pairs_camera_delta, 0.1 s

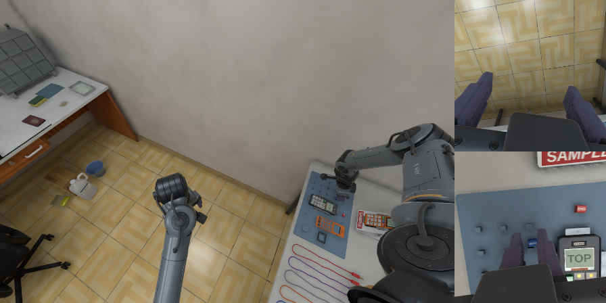R 563 222 931, 31 64 70, -37 76 -53, 20. L -141 215 651, 0 58 82, 74 -55 39, 94. Base. Camera 1730, 0 -58 -82

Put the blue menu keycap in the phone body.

R: position x=+2 y=+0 z=+0 rotation rx=-0.5 ry=+0.4 rz=-0.3 | L: position x=+0 y=+0 z=+0 | base forward=+0 left=+0 turn_left=+0.0
